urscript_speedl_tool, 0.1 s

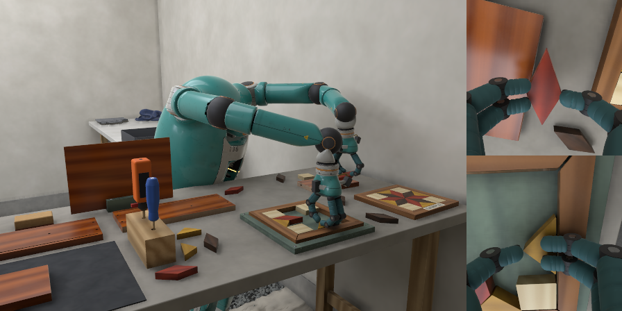R 246 410 981, 0 100 -1, 48 -1 -88, 18, tips 0 -31 131, 12 5 128, -12 3 129. L 415 370 1361, 9 99 7, 59 1 -81, 29, tips 0 25 130, 12 -21 131, -12 -21 132. Base. Camera 432, 0 21 98, 100 1 0

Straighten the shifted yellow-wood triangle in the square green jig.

speedl(in_tool([0.000, 0.000, 0.000, 0.00, 0.00, 0.00]), a=5) # right
rq_move(255) # right
set_thumb([0.000, 0.000, 0.000]) # right
set_index([0.000, 0.000, 0.000]) # right
set_middle([0.000, 0.000, 0.000]) # right
speedl(in_tool([0.000, 0.000, 0.000, 0.00, 0.00, 0.00]), a=5) # left
rq_move(227) # left
set_thumb([0.000, 0.000, 0.000]) # left
set_index([0.000, 0.000, 0.000]) # left
set_middle([0.000, 0.000, 0.000]) # left
set_base([0.000, 0.000, 0.00])
